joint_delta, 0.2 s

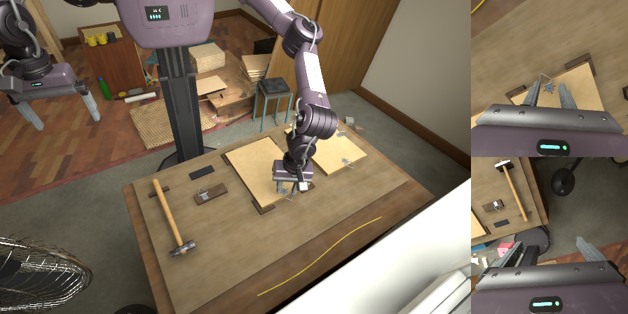R joints 144 55 -137 117 -77 25 143, 425 -287 346, 0 0 -100, 0 -100 0, 110. L joints 66 28 -77 49 -74 -17 86, 592 245 65, 2 0 -100, -35 -94 0, 38. Torso joints 810. Base. Camera 945 -49 716, -62 21 -76, 29 96 2

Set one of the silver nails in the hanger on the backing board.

R500501500501500500500500 L465560529666504456600475 B500500500
